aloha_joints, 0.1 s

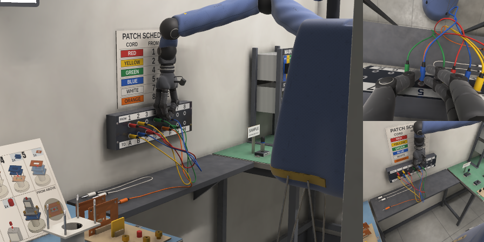R joints 118 28 -122 96 -70 23 62, 818 -165 1077, -1 0 -100, -5 100 0, 8, tips 0 -18 176, 15 14 178, -15 12 178. Torso joints 723. Base. Camera -635 1636 1481, 60 -78 -18, -79 -61 0
[2.060, 0.488, -2.122, 1.672, -1.227, 0.399, 1.080, 0.05, 0.000, -0.018, 0.176, 0.015, 0.014, 0.178, -0.015, 0.012, 0.178, 0.723, 0.000, 0.000, 0.000]

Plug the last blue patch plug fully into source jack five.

[2.061, 0.494, -2.118, 1.683, -1.227, 0.396, 1.090, 0.09, 0.000, -0.021, 0.176, 0.015, 0.017, 0.178, -0.015, 0.015, 0.178, 0.723, 0.000, 0.000, -0.001]
